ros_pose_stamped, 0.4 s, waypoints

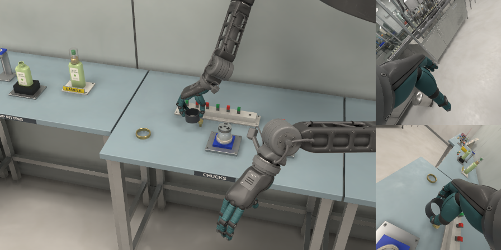R 219 -481 93, -3 4 -100, 57 -82 -5, 49, tips 15 14 124, 21 78 125, 4 78 126, -12 71 122. L 599 95 292, 0 0 -100, -100 0 0, 96, tips 15 12 123, 21 -106 124, 4 -106 125, -13 -107 122. Base. Camera 1210 593 1171, -53 -59 -61, -74 67 0
right_pose: {position: {x: 0.2191, y: -0.4814, z: 0.0927}, orientation: {x: -0.954, y: -0.298, z: 0.008, w: 0.023}}
right_gripper: {position: 0.0490}
right_thumb: {thumb_x: 0.0153, thumb_y: 0.0139, thumb_z: 0.1243}
right_index: {index_x: 0.0214, index_y: 0.0782, index_z: 0.1252}
right_middle: {middle_x: 0.0036, middle_y: 0.0777, middle_z: 0.1257}
right_ring: {ring_x: -0.0122, ring_y: 0.0714, ring_z: 0.1219}
left_pose: {position: {x: 0.5991, y: 0.0950, z: 0.2921}, orientation: {x: 0.707, y: -0.707, z: 0.000, w: 0.000}}
left_gripper: {position: 0.0960}
left_thumb: {thumb_x: 0.0150, thumb_y: 0.0120, thumb_z: 0.1231}
left_index: {index_x: 0.0211, index_y: -0.1056, index_z: 0.1242}
left_middle: {middle_x: 0.0040, middle_y: -0.1062, middle_z: 0.1253}
left_ring: {ring_x: -0.0126, ring_y: -0.1069, ring_z: 0.1215}
base: {forward: 0.0000, left: 0.0000, turn_left: 0.000}

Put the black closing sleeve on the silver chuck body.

right_pose: {position: {x: 0.1893, y: -0.3546, z: 0.1270}, orientation: {x: -0.897, y: -0.436, z: 0.030, w: 0.063}}
right_gripper: {position: 0.0345}
right_thumb: {thumb_x: 0.0162, thumb_y: 0.0338, thumb_z: 0.1205}
right_index: {index_x: 0.0210, index_y: 0.0655, index_z: 0.1233}
right_middle: {middle_x: 0.0039, middle_y: 0.0698, middle_z: 0.1237}
right_ring: {ring_x: -0.0123, ring_y: 0.0722, ring_z: 0.1219}
left_pose: {position: {x: 0.5991, y: 0.0951, z: 0.2920}, orientation: {x: 0.707, y: -0.707, z: 0.000, w: 0.000}}
